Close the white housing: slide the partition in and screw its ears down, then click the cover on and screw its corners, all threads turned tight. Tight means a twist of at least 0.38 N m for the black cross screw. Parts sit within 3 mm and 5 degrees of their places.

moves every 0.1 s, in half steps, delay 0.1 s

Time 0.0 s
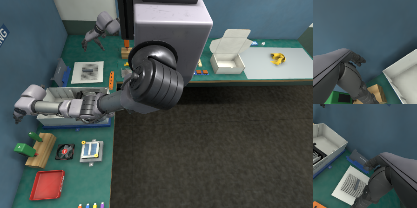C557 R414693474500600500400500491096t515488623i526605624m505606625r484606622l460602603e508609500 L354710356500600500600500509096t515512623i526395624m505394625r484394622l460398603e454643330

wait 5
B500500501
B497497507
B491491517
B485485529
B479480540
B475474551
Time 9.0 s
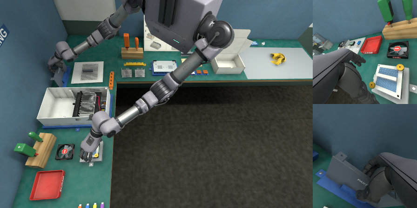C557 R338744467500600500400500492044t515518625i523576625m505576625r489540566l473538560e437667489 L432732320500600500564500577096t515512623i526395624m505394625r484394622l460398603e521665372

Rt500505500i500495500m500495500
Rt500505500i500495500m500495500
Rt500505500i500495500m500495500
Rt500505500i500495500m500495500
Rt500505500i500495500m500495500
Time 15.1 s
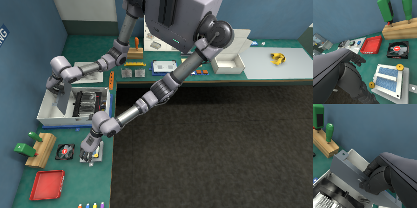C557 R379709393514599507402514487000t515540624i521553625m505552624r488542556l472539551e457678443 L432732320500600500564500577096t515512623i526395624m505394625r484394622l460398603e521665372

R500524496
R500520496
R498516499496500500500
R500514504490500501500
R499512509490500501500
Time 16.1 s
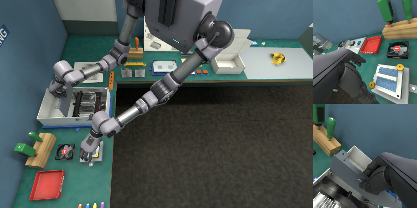C557 R379716393514599504402515486000t515540624i521553625m505552624r488542556l472539551e458679446 L432732320500600500564500577096t515512623i526395624m505394625r484394622l460398603e521665372

hold
R500500500
R500504500
R500512500
R500520500
R500532500t504520492m500494498r500501500l500501500
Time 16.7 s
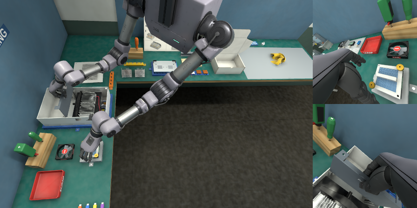C557 R380718393514599504402515486000t515540624i521553625m505552624r488542556l472539551e459680446 L432732320500600500564500577096t515512623i526395624m505394625r484394622l460398603e521665372

R500546500
R500564500
R500572500
R500570500
R500560500
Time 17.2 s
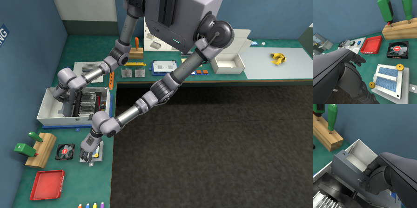C557 R379731393514599504402515486000t516540624i521553625m505552624r488543556l472540551e460680446 L432732320500600500564500577096t515512623i526395624m505394625r484394622l460398603e521665372

R500544500
R501530498
R501522498
R500514500
R500508500
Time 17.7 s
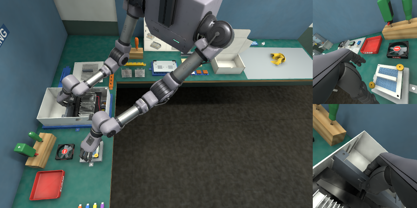C557 R380743393514599504402515486000t516540624i521553625m505552624r488543556l472540551e460680445 L432732320500600500564500577096t515512623i526395624m505394625r484394622l460398603e521665372

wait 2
R502504501t502515495i500494498m500496498
Rt501505498i500498499m500499499
R502502501t500499500i500501500m500501500
R502500501
R502498501i500501500m500501500
Rt500500499i500501500m500501500
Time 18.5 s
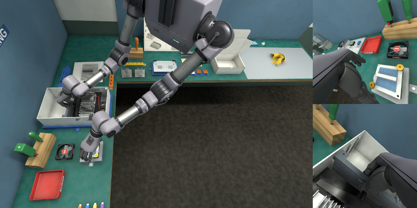C557 R379743393514599504402514486001t515537625i521554625m505553624r488543556l472540551e460680445 L432732320500600500564500577096t515512623i526395624m505394625r484394622l460398603e521665372

R499498502t500498500i500503500m500503500
Rt500493500i501507500m500507501r500499503l500499502
R500494500t500490500i501510500m500510501r500499505l500499504
R500492500t500488500i501511501m500512501r500499505l500499504
R500490500t500490500i501509500m500509500r500499505l500499505
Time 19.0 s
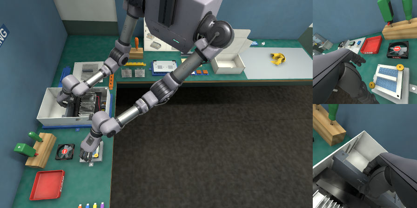C557 R380742393514599504402514486022t515528624i522565625m505565625r488542560l473539555e460680445 L432732320500600500564500577096t515512623i526395624m505394625r484394622l460398603e521665372

R500484500t500495500r500499504
R500474500i500502500r500499504l500499503
R500462500m500501500l500499502
R500446500t500501500
R500436500
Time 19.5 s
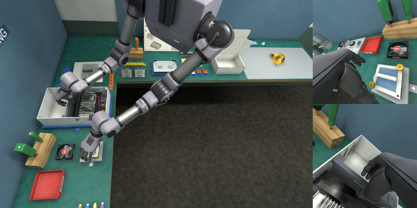C557 R380735393514599504402514486032t515523624i523570625m505570625r489541566l473538559e460680446 L432732320500600500564500577096t515512623i526395624m505394625r484394622l460398603e521665372

R500444500
R500458500
R500476500
hold
hold
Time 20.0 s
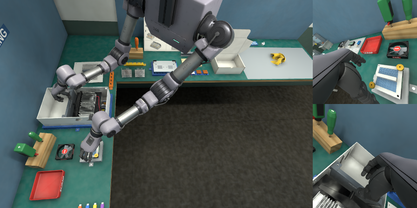C557 R380724393514599504402514486032t515524624i523570625m505570625r489541566l473537559e460680446 L432732320500600500564500577096t515512623i526395624m505394625r484394622l460398603e521665372

hold
Rt499499500i500502500
Rt499491502i501510502m500492496
Rt499479502i502522502m500481479
Rt500471499i503528499m500475461
Rt501474497i502522497m500485460
Rm500496477
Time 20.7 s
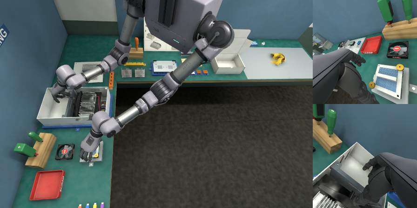C557 R380724393514599504402514486063t515494625i525600626m505544586r489541566l473537559e460680446 L432732320500600500564500577096t515512623i526395624m505394625r484394622l460398603e521665372

Rm500498491
Rm500499495
Ri500501500
Rt500505502i500497501
R508500510t500509501i499492501
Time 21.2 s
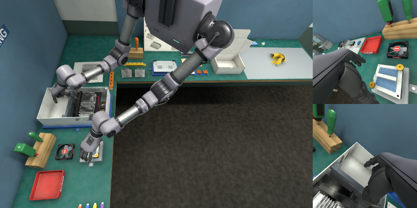C557 R380724393514599504402514486071t515488623i526605625m505543575r489541566l473537559e460680446 L432732320500600500564500577096t515512623i526395624m505394625r484394622l460398603e521665372

R520502525t500511501i499489501
R538506548501500503500t500511500i499490500
R554508571i499490496
R563508583499500502500i499490491
R566508586499500502500t500502496i500491487
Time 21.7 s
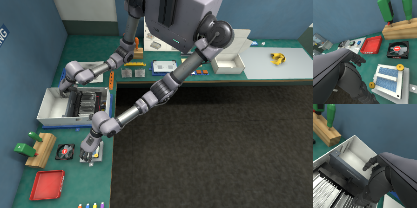C557 R390725407512599504402513486046t515503625i524584621m505543574r489541566l473537559e469685462 L432732320500600500564500577096t515512623i526395624m505394625r484394622l460398603e521665372

R568508587501498503500t500506492i500492488
R566508586501498503500t500509488i499491493
R567508588499500502500t500510487i499490497
R567508588498500503500t500509492i499490500
R568508587t500510496
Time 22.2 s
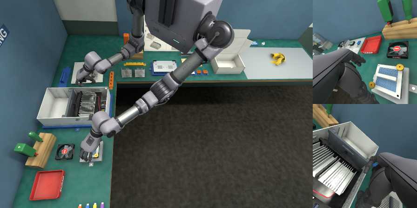C557 R408727430509600503401509486025t516516610i523569610m505543574r489541566l473537559e486684489 L432732320500600500564500577096t515512623i526395624m505394625r484394622l460398603e521665372

R569510588499498502500t500510499i500495500
R564520582499498502500t500510500i500496500
R555534574500500504500t500502499i500495498m500500499
R548556562498500506500t500495500i500499500m500501500
R542576553497498505500t500497500m500501500
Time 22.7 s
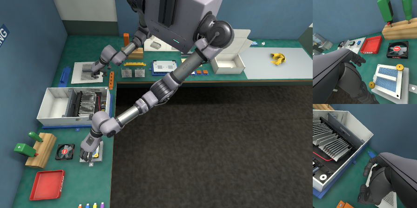C557 R422733449506600502401506485011t516526608i522562609m505543574r489541566l473537559e498675509 L432732320500600500564500577096t515512623i526395624m505394625r484394622l460398603e521665372

R537586546497498505500t500503500i500501501m500500501
R532586542497498508500
R527570532t500505500
R516546520t500508497i499492496m500500499r500500499l500500499
R506528509499500502500t499500500i500499500r500499500l500501500
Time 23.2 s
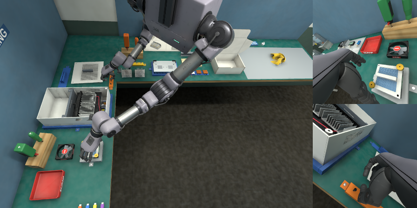C557 R431754460501600500401501483007t516530608i522561609m505544575r489541566l473537559e508670514 L432732320500600500564500577096t515512623i526395624m505394625r484394622l460398603e521665372

R501514503t500500501i500502501l500500501
Rt500499501r500500501l500500501
hold
hold
hold
R502512501
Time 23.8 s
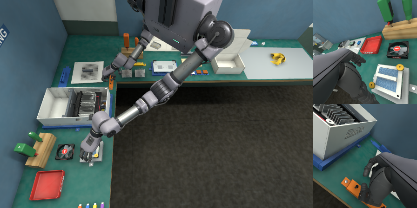C557 R431755460500600500401500483008t516531608i522563610m505544574r489540566l473538560e508670514 L432732320500600500564500577096t515512623i526395624m505394625r484394622l460398603e521665372

R502526504
R502536504
R502536501
R502528501
R502520501
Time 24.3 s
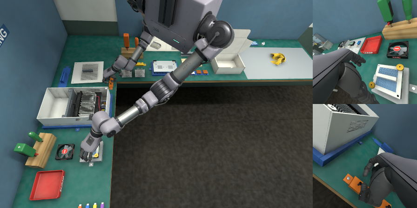C557 R432763460500600500401500483008t516531608i522563610m505544574r489540566l473538560e507672511 L432732320500600500564500577096t515512623i526395624m505394625r484394622l460398603e521665372

R499512502
hold
hold
hold
Rt500504500i500496500
Rt500506500i500495500
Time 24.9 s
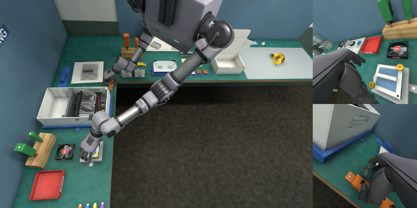C557 R431765461500600500401500483006t516531608i522562610m505544574r489540566l473538560e506673511 L432732320500600500564500577096t515512623i526395624m505394625r484394622l460398603e521665372

Ri500495500
Ri500495500
Rt500502500i500495500
Rt500502500i500495500
Rt500499500i500499499
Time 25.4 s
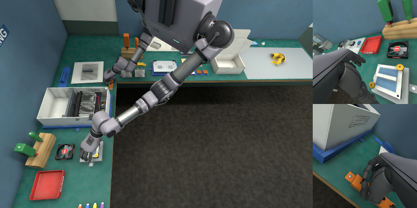C557 R431764461500600500401500483000t515536609i521554610m505544574r489540566l473538560e506673511 L432732320500600500564500577096t515512623i526395624m505394625r484394622l460398603e521665372

Rt501502498i500497497m500500498r500500498l500500498
Rm500500497r500500497
Rt501504499i500497499m500500497r500500497l500500497
Rm500500497r500500497
Rm500500497r500500497l500500498
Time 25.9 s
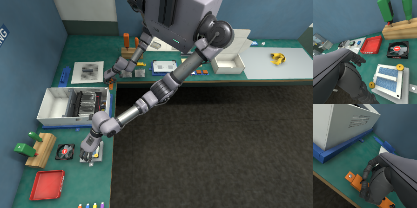C557 R431765461500600500401500483000t515536608i521554610m505544570r489540563l473538557e506673511 L432732320500600500564500577096t515512623i526395624m505394625r484394622l460398603e521665372

Rm500500497r500500497l500500498
R501500498
R501494498m500500498r500501498l500501498
R502488501
R502482504
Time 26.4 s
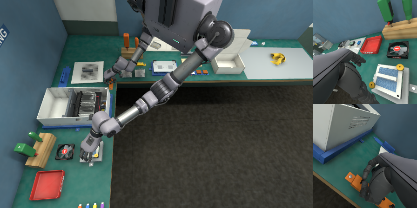C557 R432764460500600500401500483000t515537609i521554610m505544567r488541559l473538554e507673511 L432732320500600500564500577096t515512623i526395624m505394625r484394622l460398603e521665372

R503480507
R506482509
R506488509
hold
hold
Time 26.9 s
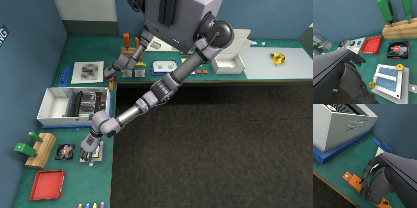C557 R433760462500600500401500483000t515537609i521554610m505544566r488541559l473539554e508670514 L432732320500600500564500577096t515512623i526395624m505394625r484394622l460398603e521665372

hold
R497484493500498500500
R491464485500494500500
R483438475500490500500
R477418466500488500500
R474408459500486500500
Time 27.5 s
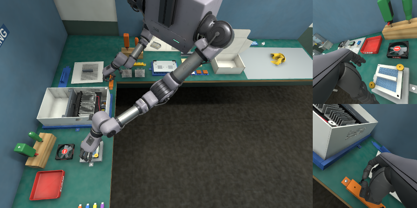C557 R430750458500600500402500478000t515537609i521554610m505544566r488541559l473539554e507669517 L432732320500600500564500577096t515512623i526395624m505394625r484394622l460398603e521665372

R473406457500486500500
R472414455500486500500
R469422449500486500500
R459446435500486500500
R451470421500486500500
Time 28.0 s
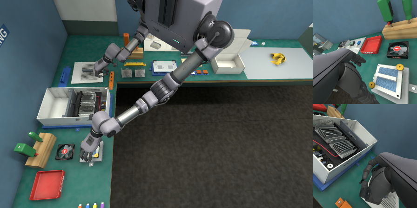C557 R424729448500600500406500467000t515537609i521554610m505544566r488541559l473539554e500670517 L432732320500600500564500577096t515512623i526395624m505394625r484394622l460398603e521665372

R447488413500488500500
R444494409500488500500
R443498408500488500500
R443498408500488500500
R443498408500488500500
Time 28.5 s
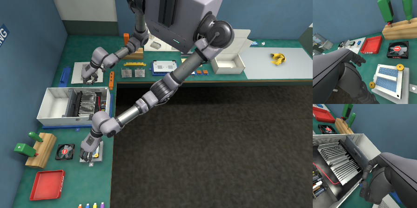C557 R408725423500600500411500455000t515537609i521554610m505544566r488541559l473539554e486684489 L432732320500600500564500577096t515512623i526395624m505394625r484394622l460398603e521665372

R444496406500488500500
R444498409499490502500
R444498409499490502500
R443498408500488500500
R444496409500488500500
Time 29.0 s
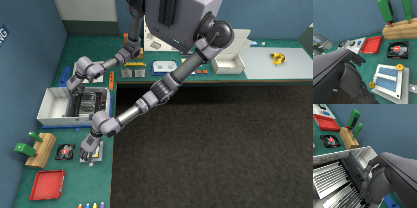C557 R393725398500600500416500446000t515537609i521554610m505544566r488541559l473539554e472686463 L432732320500600500564500577096t515512623i526395624m505394625r484394622l460398603e521665372

R444498409499488502500
R444498409499488502500
R450502420499490502500
R458508432499492502500
R473516457
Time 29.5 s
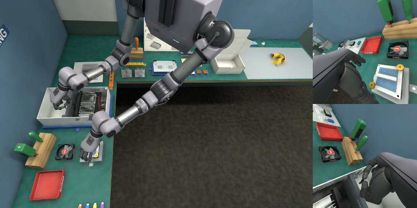C557 R380724377501600500422500438000t515537609i521554610m505544566r488541559l473539554e461680445 L432732320500600500564500577096t515512623i526395624m505394625r484394622l460398603e521665372

R487518480500498500500
R496516495
R498510499
hold
hold
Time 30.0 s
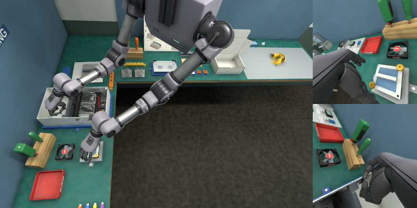C557 R376728371501600500423501436000t515537609i521554610m505544566r488541559l473539554e456676438 L432732320500600500564500577096t515512623i526395624m505394625r484394622l460398603e521665372

hold
R500510500
R501520503
R501524503
R499522502499500502500
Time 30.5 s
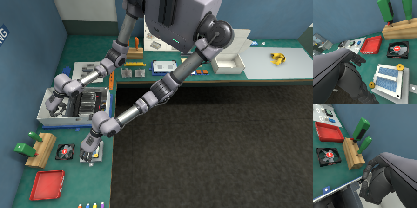C557 R376731371501600500423500436000t515537609i521554610m505544566r488541559l473539554e457676438 L432732320500600500564500577096t515512623i526395624m505394625r484394622l460398603e521665372

R500518500t501504498
hold
R500504500
hold
hold
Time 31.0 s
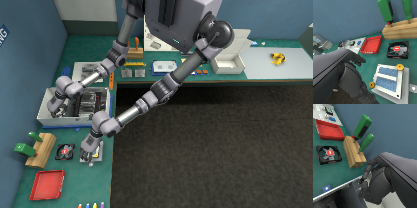C557 R376734371500600500423500436000t516537609i521554610m505544566r488541559l473539554e457676438 L432732320500600500564500577096t515512623i526395624m505394625r484394622l460398603e521665372

hold
R500502500
R501504498
R501506498
R500506500
R500506500
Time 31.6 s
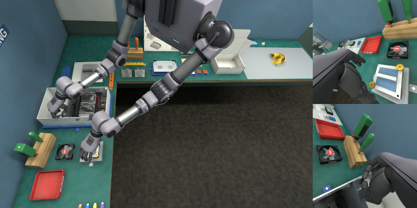C557 R376735371500600500423500436000t516537609i521554610m505544566r488541559l473539554e457676438 L432732320500600500564500577096t515512623i526395624m505394625r484394622l460398603e521665372

R500506500
R500504500
R500504500
hold
hold
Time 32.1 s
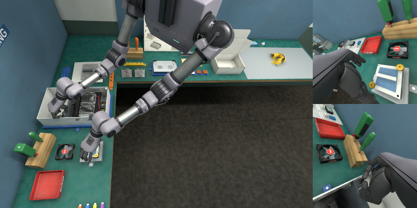C557 R376736371500600500423500436000t516537609i521554610m505544566r488541559l473539554e457676438 L432732320500600500564500577096t515512623i526395624m505394625r484394622l460398603e521665372

hold
R500502500
R500506500
R500506500
R500504500
hold
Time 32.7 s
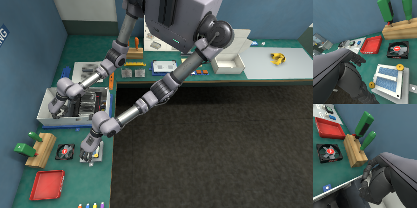C557 R376737371500600500423500436000t515536609i521554610m505544566r488541559l473539554e456676438 L432732320500600500564500577096t515512623i526395624m505394625r484394622l460398603e521665372

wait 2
Rt500502499i500499500
Rt500500499i500499500
Rt500499500i500501500
Rt500499500
Rt500498500i500502500
Rt500496500i500505500m500500503r500499503l500499502
Rt500494500i501508500m500500505r500499505l500499504
Rt500496500m500500506r500499505l500499504
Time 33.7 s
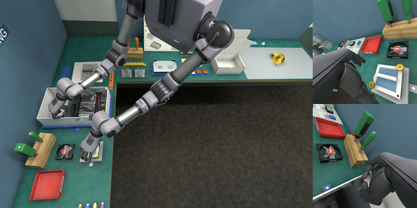C557 R376737371500600500423500436003t515533608i522558610m505544568r489541561l473538555e456676438 L432732320500600500564500577096t515512623i526395624m505394625r484394622l460398603e521665372

Rm500500504r500500504l500500503
Rm500500503l500500502
hold
hold
R500498500
R500492500
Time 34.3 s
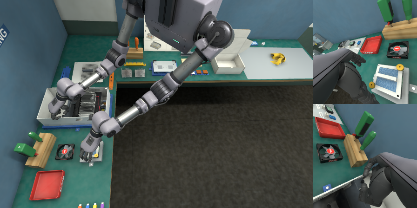C557 R376737371500600500423500436009t515530608i522563610m505544574r489540566l473538559e456676438 L432732320500600500564500577096t515512623i526395624m505394625r484394622l460398603e521665372

R500482500
R500472500
R500466500
R500462500
R500470500
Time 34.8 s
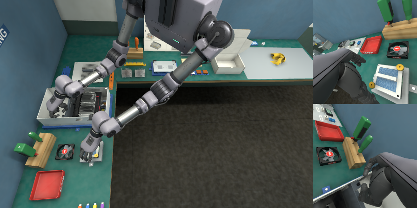C557 R376731371500600500423499436009t515530608i522563610m505544574r489540566l473538559e457676438 L432732320500600500564500577096t515512623i526395624m505394625r484394622l460398603e521665372

hold
R500498500
hold
hold
R508500517500502500500
R519500536500504500500
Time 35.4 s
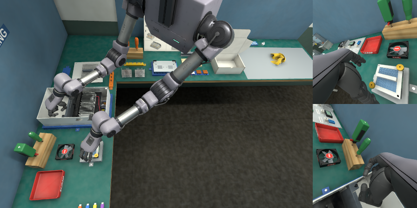C557 R376728371500600500423500436009t515530608i522563610m505544574r489540566l473538559e458677440 L432732320500600500564500577096t515512623i526395624m505394625r484394622l460398603e521665372

R534502562500508500500
R544502579500510500500
R549502589500512500500
R552502593501512498500
R552502593501512498500
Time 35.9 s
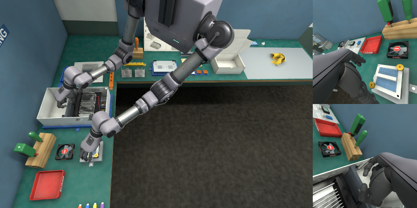C557 R387728390499600499418499443009t515530608i522563610m505544574r489540566l473538559e469685460 L432732320500600500564500577096t515512623i526395624m505394625r484394622l460398603e521665372

R552502593500512500500
R552502596500512500500
R552502593501512498500
R550502592501512498500
R550502592501512498500
